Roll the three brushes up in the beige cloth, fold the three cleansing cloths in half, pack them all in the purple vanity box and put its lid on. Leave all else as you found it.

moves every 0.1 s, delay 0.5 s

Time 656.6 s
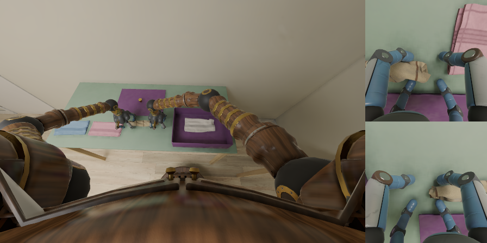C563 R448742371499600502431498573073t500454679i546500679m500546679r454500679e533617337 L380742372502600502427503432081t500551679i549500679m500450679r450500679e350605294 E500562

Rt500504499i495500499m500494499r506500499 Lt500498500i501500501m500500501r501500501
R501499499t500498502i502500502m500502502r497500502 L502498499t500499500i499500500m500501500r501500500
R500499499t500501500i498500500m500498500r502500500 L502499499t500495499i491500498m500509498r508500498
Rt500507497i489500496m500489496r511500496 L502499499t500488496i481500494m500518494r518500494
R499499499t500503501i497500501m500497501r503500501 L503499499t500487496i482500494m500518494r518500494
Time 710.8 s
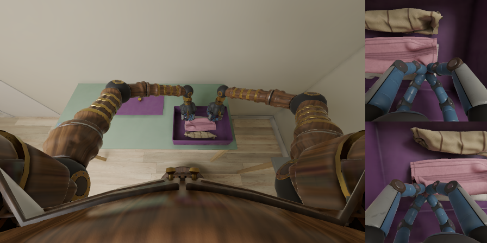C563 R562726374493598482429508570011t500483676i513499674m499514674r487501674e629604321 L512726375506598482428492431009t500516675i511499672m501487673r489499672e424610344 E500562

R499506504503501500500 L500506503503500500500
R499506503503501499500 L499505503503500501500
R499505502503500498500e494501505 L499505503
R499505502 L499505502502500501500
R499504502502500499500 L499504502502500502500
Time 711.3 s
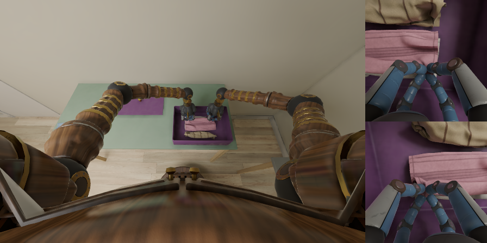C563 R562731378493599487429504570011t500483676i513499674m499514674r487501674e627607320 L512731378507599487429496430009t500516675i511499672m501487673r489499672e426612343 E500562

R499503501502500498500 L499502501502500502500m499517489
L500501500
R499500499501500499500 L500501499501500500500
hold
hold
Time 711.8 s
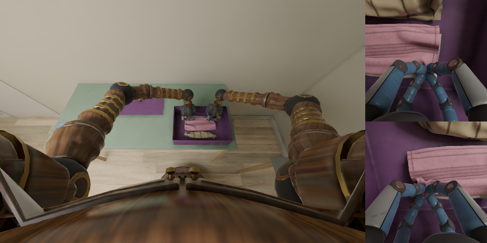C563 R562735380495599491429502571011t500483676i513499674m499514674r487501674e626608321 L512735380505600491429497430009t500516675i511499672m501487673r489499672e428612343 E500562

hold
hold
hold
L499499499501500500500
R499499499501500500500
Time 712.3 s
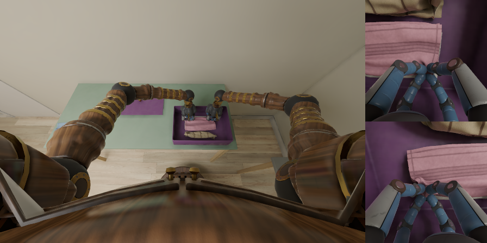C563 R562736380497600493429502571011t500483676i513499674m499514674r487501674e625608321 L512736381503600493429498430008t500516675i511499672m501488673r489499672e429612344 E500562

L498499498501500500500
R499499498501500500500 L499499498501500500500
R499499498502500500500t500512493i484501490m501484490r516499490 L499499498501500500500t500490494i487501492m499514491r513501492
Rt500508496i489501494m501489494r511499495 L499499498502500500500t500492496i491501495m499511494r510501495
R499499498501500500500t500506497i491501496m501492496r508499496 Lt500493497i493501496m500509495r508501496
R499499499501500500500t500503498i495501498m501496498r504499498 L499498499501500500500t500497498i497501498m500505497r504501498
R499499499502500500500t500498500i504501501m501504501r496499501 L499498499501500500500t500504502i507501503m500495502r494502503
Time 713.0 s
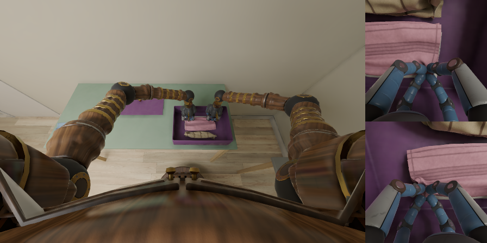C563 R562736380496600494429502571011t500483676i513499674m499514674r487501674e626608321 L512736381503600494429498430008t500516675i511499672m501488673r489499672e429612344 E500562

Rt500491502i513501503m501512503r487499504 L499499498502500500500t500511503i516501505m499486504r485502505
R500498498501500500500t500494502i511501503m501510503r490499504 L499499498t500509503i514500506m499487505r486502506
R499497498502500500500t500491502i514501504m500511503r487499504 L499498499501500500500t500509502i512500504m500488504r486501504
R499497498t500496501i510501503m500505501r495500501 L499497499502500500500t500504501m500495502r494500502
R499497498502500500500t500496500i511501502m500505500r495500500 L499496498t500503500i505500500m500496500r496500500
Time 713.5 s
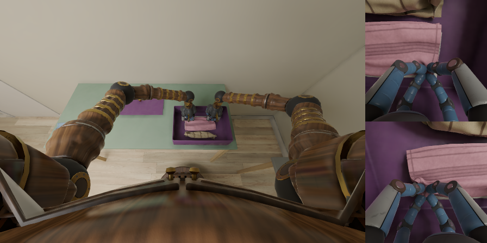C563 R562735380496600497429500571014t500482677i514499675m499515675r486501675e627608320 L512735380503600497429500430010t500517676i511500673m501487674r488498673e428612344 E500562

R499495499t500498500m500502500 L499495498501500499500
R499494499502500500500t500497500i506501500m500503500 L499495498502500500500t500502500m500497500r498500500
R499493498i503500500r498500500 L499494498502500500500t500502500i502500500r498500500
R499493498501500500500i498500499 L499493497501500499500
R499491498501500500500t500499500i496499499m500501500 L498491498501500499500t500501500m500498500e497495502
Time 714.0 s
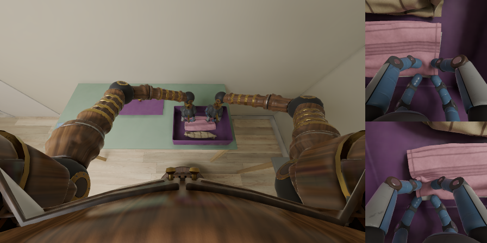C563 R562735380496600499429498571036t500472679i529500679m500528679r472500679e628608319 L512735380503600500429502430037t500529679i528500679m500472679r471500679e427611344 E500562

R499489498501500501500r499500500 L499489498501500499500i501500500m500499500e498493503
R499487498502501501500t500499500m500501500r499500500 L499487498501500499500t500501500i501500500m500499500r499500500
R499485497e505492499 L499486497501500499500
R499484497501500501500t500499500i501500500m500502500r499500500e505491500 L499485497501499498500t500501500i501500500m500499500r499500500
R499484497501500502500m500501500e506492499 L498483497501500498500
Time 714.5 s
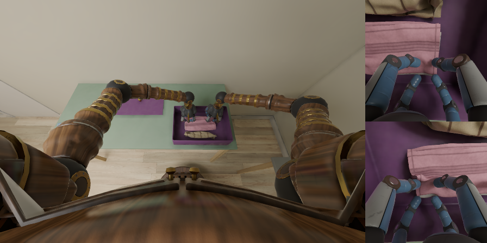C563 R562732380496600502429496571042t500469679i535501679m500531679r469500679e630606318 L512732380504600502429504430042t500531679i531500679m500469679r469500679e425610344 E500562

R498483497t500498500m500502500r498500500 L498482497501500499500t500501500i502500500m500498500r498500500
R496480496t500499500 L496481496t500501500
R495478495499499500500t500498500i501500500r498500500 L494479495499500500500t500502500i502500500m500498500
R492475494498499500500t500499500m500501500 L490475494498500500500e487485502
R489472493498500500500t500499500i502500500m500502500r499500500 L487472493498500500500t500502500i502500500m500498500r499500500e486481503
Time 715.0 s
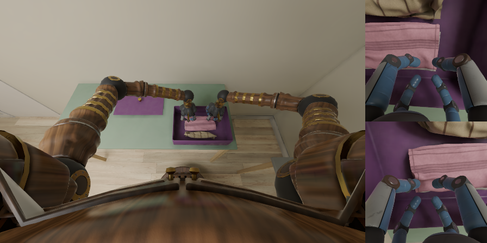C563 R562725379494600505430492571045t500468679i533500679m500532679r468500679e634602317 L512725379506600504430508429045t500532679i532500679m500468679r468500679e421606346 E500562

R487470493498500500500t500499500r499500500 L485471493498500500500i501500500m500499500
R486471492498500500500t500498500i502500500r498500500 L485471493498500500500i502500500m500498500r498500500
R487473493t500499500e497487508 L486473493498501500500t500501500m500499500
R489477494498500500500t500499500i502500500m500501500e497488508 L487477493t500502500m500498500r498500500
R491483495t500499500i501500500r499500500e496492507 L490483495498500500500m500499500
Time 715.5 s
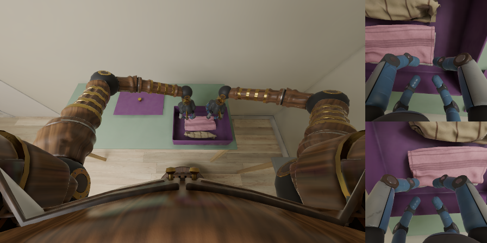C563 R559713377493600504430492571049t500466679i534500679m500534679r466500679e637597316 L509713377507600504430508429049t500534679i534500679m500466679r466500679e414600347 E500562

R494489497m500501500 L493489497t500501500
R496495498499500500500 L496494498
R498498498
hold
hold
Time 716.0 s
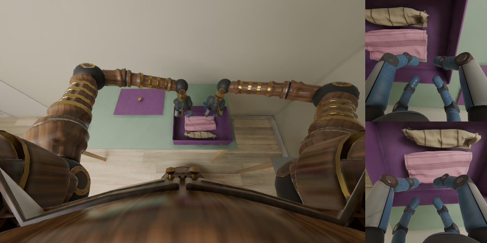C563 R553699374493600501430494571052t500464679i536500679m500536679r464500679e638589319 L502699374507600502429506430053t500536679i536500679m500464679r464500679e404590347 E500562

hold
B500503500
B500509500
B500515500
B500521500
B500526500
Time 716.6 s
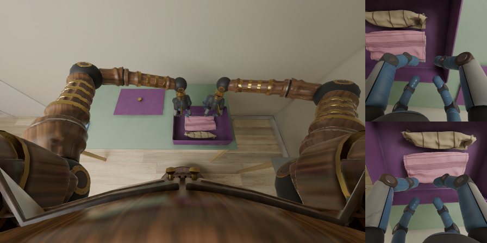C563 R552697373493600500430495571054t500463679i537500679m500536679r463500679e638587319 L501697373507600500429505430054t500537679i536500679m500463679r463500679e402589346 E500562

B500532500
B501538500
B501543499
B500547499
B500551500
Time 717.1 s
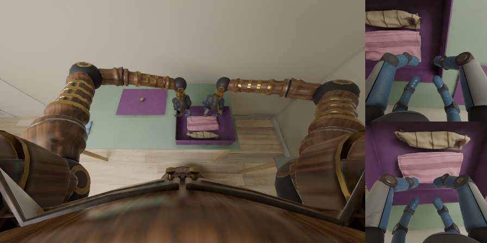C563 R551697373493600500430495571054t500463679i537500679m500536679r463500679e638587320 L500697373507600500429505430054t500537679i536500679m500463679r463500679e402589346 E500562

B501556500
B501560500
B500563500
B500566500
L499499499 B501568500
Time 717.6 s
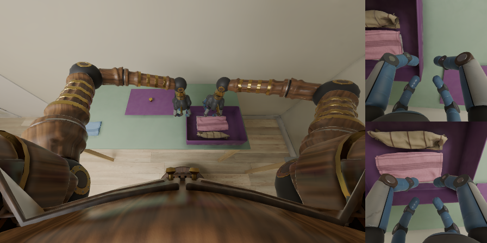C563 R552697373493600500430495571054t500463679i537500679m500536679r463500679e640587319 L500697373507600500429505430054t500537679i536500679m500463679r463500679e404589346 E500562

B501570500
B501571499
B500573499
B500573500
B501573500
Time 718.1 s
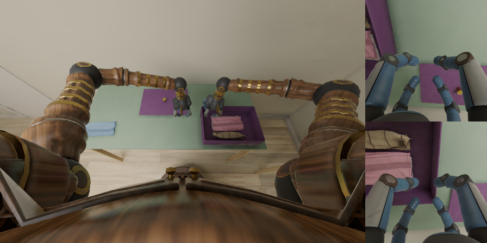C563 R552697373493600500430495571054t500463679i537500679m500536679r463500679e641587320 L500697373507600500429505430054t500537679i536500679m500463679r463500679e405589346 E500562

B501572500
B500571500
B500569500
B501567499
B501564499
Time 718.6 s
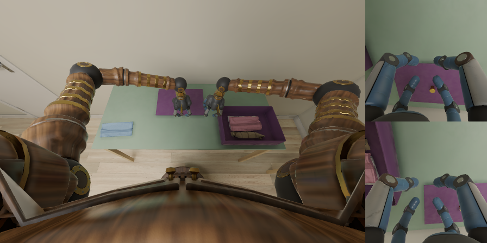C563 R552697373493600500430495571054t500463679i537500679m500536679r463500679e642587319 L501697373507600500429505430054t500537679i536500679m500463679r463500679e406589346 E500562

B501561500
B500558500
B500554500
B501550500
B501545500
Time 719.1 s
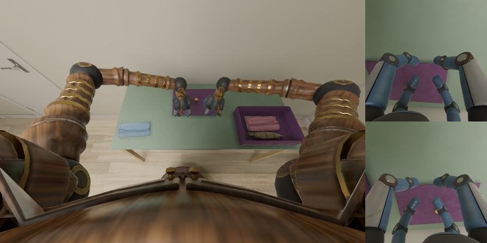C563 R552697373493600500430495571054t500463679i537500679m500536679r463500679e642587320 L501697373507600500429505430054t500537679i536500679m500463679r463500679e406589346 E500562

B500540499
B500534500
B500529500
B500523500
B500518500
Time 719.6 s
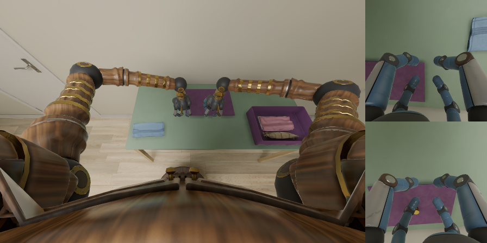C563 R552697373493600500430495571054t500463679i537500679m500536679r463500679e641587320 L501697373507600500429505430054t500537679i536500679m500463679r463500679e405589346 E500562

B500512500
hold
hold
hold
hold
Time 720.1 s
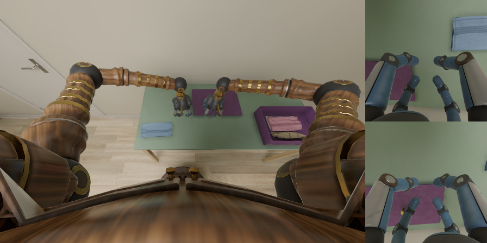C563 R553697373493600500430495571054t500463679i537500679m500536679r463500679e640587320 L501697373507600500429505430054t500537679i536500679m500463679r463500679e404589346 E500562

hold
hold
R494499499 L494500499
R491500499 L491500498
R485501499500499500500 L485501498499499500500
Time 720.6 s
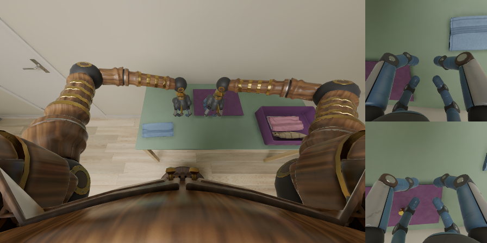C563 R552697373493600500430495571054t500463679i537500679m500536679r463500679e637587320 L501697373507600500429505430054t500537679i536500679m500463679r463500679e402589346 E500562

R479501499499499499500 L480501498
R473502499 L473502498
R468502499500499500500e476506518 L468503497e479497492
R465503498500499500500e473506520 L464504497499499501500e477496490
R463504498500499499500 L463504497e476498488
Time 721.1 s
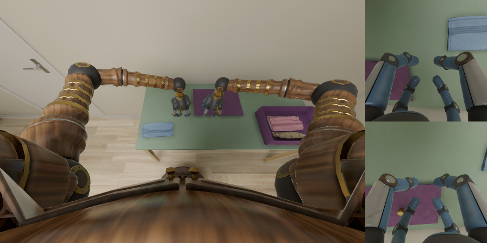C563 R550697373493600500430495571054t500463679i537500679m500536679r463500679e637588320 L498697373507600500429505429054t500537679i536500679m500463679r463500679e400589346 E500562

R461504499 L462505497499499500500e475500486
R460504499499499500500 L461505497499499500500e476498486
R461505498499499500500 L462505497499499501500e477498486
R463506498500499500500 L463506497499499501500e479499486
R466506499500499500500 L466506497e482500487
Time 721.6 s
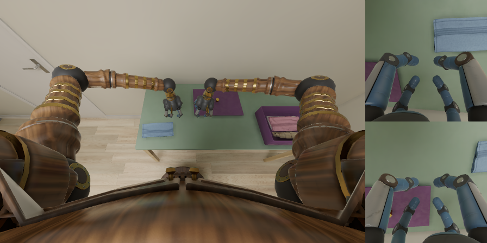C563 R534699373494600498429497570054t500463679i537500679m500536679r463500679e627591329 L482699373506600499430504428054t500537679i536500679m500463679r463500679e389588341 E500562

R470505499500499500500 L469506497499499501500e484499488
R472507499500499500500 L472507497e487501489
R473509498500499500500 L473508498e488503489
R473511498 L473510497499499500500e489505489
R473512499500500500500 L472513497e490504490
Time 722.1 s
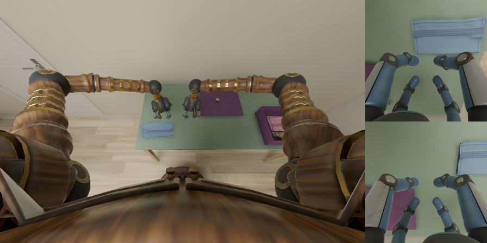C563 R513703373495600497427499569054t500463679i537500679m500536679r463500679e610596338 L462703371506600497432502427054t500537679i536500679m500463679r463500679e375586332 E500562

R472514499499499500500 L472514497499499501500e491505490
R472515498 L472515497e492507490
R473516499 L473517497e493508490
R474517498 L475517497e494508491
R476518498500499500500 L477517497499499501500
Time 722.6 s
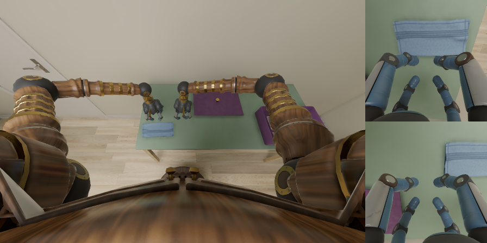C563 R498708373496600496426500568054t500463679i537500679m500536679r463500679e595600343 L446708370506600496433501426054t500537679i536500679m500463679r463500679e366587325 E500562

R479517499 L479517497
R482517499 L481516498
R484516499500499501500 L484516498500499501500
R488515498500499500500 L488515497
R492513498 L491514498
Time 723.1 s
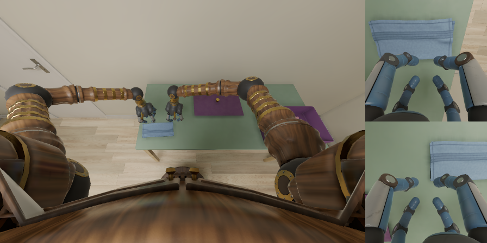C563 R483717373497600494426501567054t500463679i537500679m500536679r463500679e578606345 L431717369505600494433499426054t500537679i536500679m500463679r463500679e361589318 E500562

R494513498 L495512498500500501500
R496513498e487506497 L497512498e506508504
R498512499500500500500 L498513499e507508504
R499512499 L498513499500500501500
R498512498 L499511498
